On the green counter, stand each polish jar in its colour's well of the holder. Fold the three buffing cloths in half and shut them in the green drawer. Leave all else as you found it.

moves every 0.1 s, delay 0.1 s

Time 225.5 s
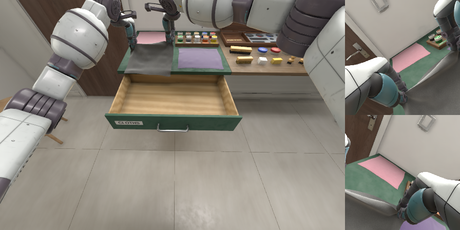C552 R497573445500599515501485599000t520549654i530562655m503560653e578519327 L447577440501599515498515401000t521449654i531434655m503439655e399574311

R502515523506501500500 L500511520506500500500
R502516522506500499500 L500511520506499500500
R501516522506500499500 L500512520506500500500
R501516522506500500500 L500512520505500500500
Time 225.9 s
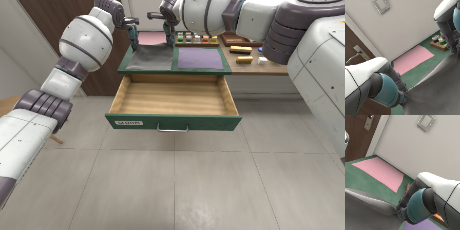C552 R497579455501598522501478598000t520549654i530562655m504560653e573524328 L448581449500598522499522402000t521449654i531434655m503439655e403576312

R501516521505500500500 L499511519505500500500
R502516519504500500500 L500509517505500500500
R502513517504500500500 L500509515504500500500
R502511515504501500500 L500508513503500500500
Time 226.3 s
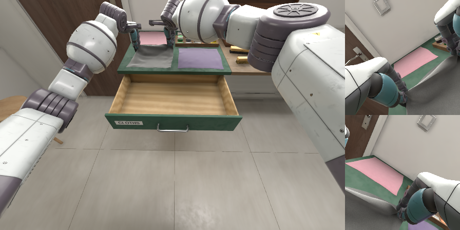C552 R498585463500596527501473596000t520549654i530562655m504560653e566529329 L448585456500596527498527404000t521449654i531434655m503439655e406576314

R501510514 L500507512
R501509512502500499500 L500506510502500500500
R501508510502500499500 L499505509502499500500
R501506508 L499504507
